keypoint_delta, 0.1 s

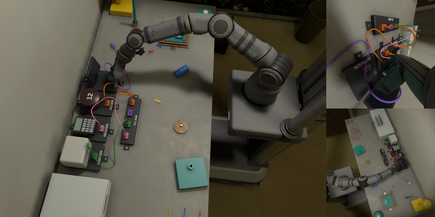R -187 981 636, -63 74 24, -7 26 -96, 2, tips 16 29 90, 16 48 92, 5 38 53. Base. Camera 1047, 4 90 44, 100 -4 0

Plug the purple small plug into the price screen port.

R500505500499502495500500504t500511495i502489494m500500499 B500500500
